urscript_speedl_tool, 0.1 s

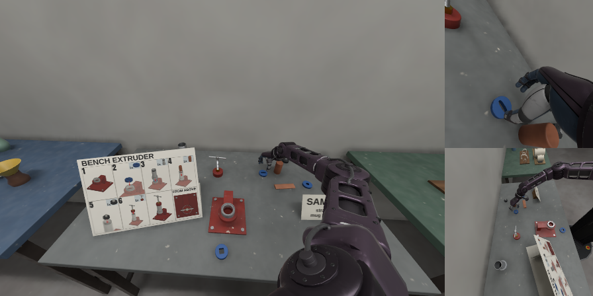R 227 556 587, 0 100 0, -37 0 93, 49, tips 13 12 105, 20 75 106, 5 72 105, -9 34 55, -18 33 49. Base. Camera 616, 0 59 80, 100 0 0

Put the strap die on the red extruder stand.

speedl(in_tool([-0.007, -0.004, 0.015, 0.00, 0.00, 0.00]), a=5)
rq_move(59)
set_thumb([0.000, 0.000, 0.000])
set_index([0.000, 0.000, 0.000])
set_middle([0.000, 0.000, 0.000])
set_ring([0.000, 0.009, 0.001])
set_little([0.000, 0.000, 0.000])
set_base([0.000, 0.000, 0.00])
